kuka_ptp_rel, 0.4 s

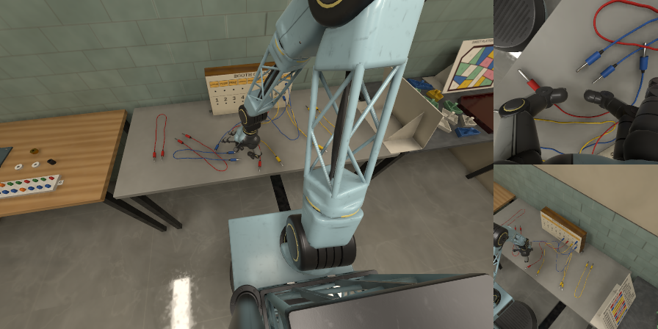R joints 3 22 17 134 -10 18 -22, 530 123 56, 10 9 -99, 71 69 14, 26, tips 0 -26 158, 30 125 157, 0 24 160, -30 125 157. Torso joints 494. Base. Camera 8 193 781, 52 -8 -85, -14 -99 0

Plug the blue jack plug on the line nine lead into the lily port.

PTP_REL {A1 -9.07, A2 0.83, A3 -5.06, A4 -3.37, A5 -6.23, A6 2.88, A7 33.97}
GRIP(26.5)
